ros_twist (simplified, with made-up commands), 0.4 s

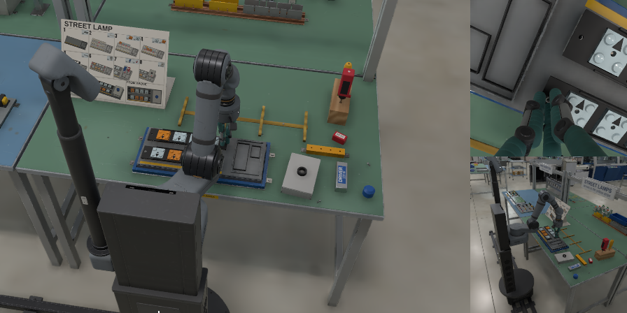R 469 -101 66, 0 0 -100, -93 37 0, 8. Base. Camera -784 -263 1453, 65 6 -76, 14 -99 3

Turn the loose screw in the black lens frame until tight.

twist: {linear: {x: 0.000, y: 0.000, z: 0.000}, angular: {x: -0.01, y: 0.01, z: -2.09}}
gripper: {position: 0.000}
cmd_vel: {linear: {x: 0.000, y: 0.000}, angular: {z: 0.000}}
